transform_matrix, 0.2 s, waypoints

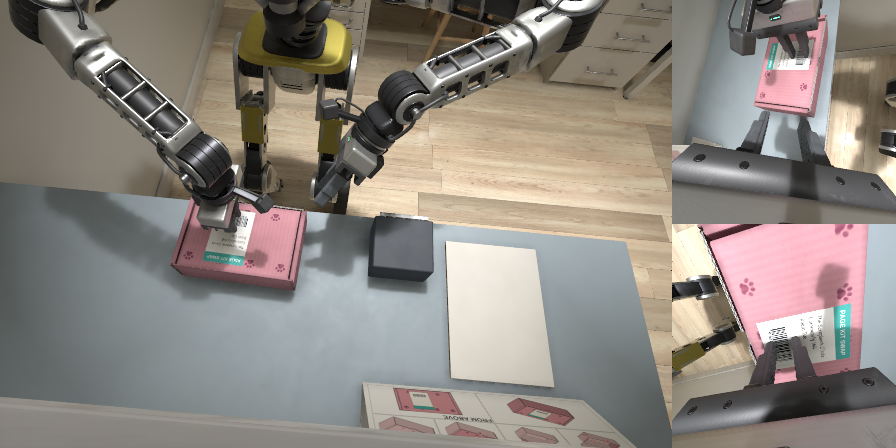R 486 -24 904, 1 0 -100, 100 1 1, 22. L 444 147 995, 44 -49 -75, -86 -1 -51, 40. Base. Camera 759 180 1586, -40 0 -92, -13 99 5
right matrix: -0.007 1.000 0.007 0.486 1.000 0.007 0.000 -0.024 0.000 0.007 -1.000 0.904; gripper: 0.022
left matrix: -0.245 -0.863 0.443 0.444 -0.869 -0.007 -0.495 0.147 0.430 -0.506 -0.748 0.995; gripper: 0.040
base: 0.000 0.000 0.000

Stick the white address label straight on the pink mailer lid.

right matrix: -0.009 1.000 -0.001 0.485 1.000 0.009 0.000 -0.023 0.000 -0.001 -1.000 0.899
left matrix: -0.244 -0.863 0.441 0.445 -0.869 -0.007 -0.495 0.147 0.430 -0.504 -0.749 0.994
